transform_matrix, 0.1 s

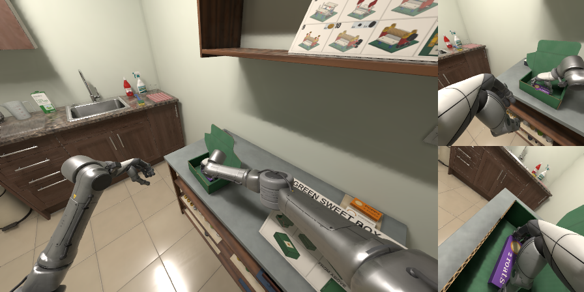R 794 53 20, 4 -6 -100, 83 56 0, 104, tips 8 -13 131, 25 112 135, 7 110 136, -11 110 132. L 584 291 228, 3 -50 -86, -100 -6 0, 34, tips 14 -25 134, 24 -75 136, 7 -75 135, -12 -77 132. Base. Camera 144 0 715, 81 -2 -59, -3 -100 0
right matrix: -0.562 0.826 0.036 0.794 0.824 0.563 -0.059 0.053 -0.069 -0.004 -0.998 0.020; gripper: 0.104; thumb: 0.008 -0.013 0.131; index: 0.025 0.112 0.135; middle: 0.007 0.110 0.136; ring: -0.011 0.110 0.132
left matrix: 0.051 -0.998 0.030 0.584 -0.862 -0.059 -0.503 0.291 0.504 0.000 -0.863 0.228; gripper: 0.034; thumb: 0.014 -0.025 0.134; index: 0.024 -0.075 0.136; middle: 0.007 -0.075 0.135; ring: -0.012 -0.077 0.132
base: 0.000 0.000 0.000

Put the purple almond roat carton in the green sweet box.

right matrix: -0.560 0.827 0.039 0.795 0.825 0.562 -0.059 0.052 -0.071 -0.001 -0.997 0.018; gripper: 0.092; thumb: 0.005 -0.006 0.132; index: 0.025 0.106 0.137; middle: 0.007 0.105 0.135; ring: -0.011 0.108 0.133
left matrix: 0.051 -0.998 0.029 0.584 -0.862 -0.059 -0.503 0.291 0.504 0.000 -0.864 0.227; thumb: 0.015 -0.025 0.134; index: 0.024 -0.076 0.135
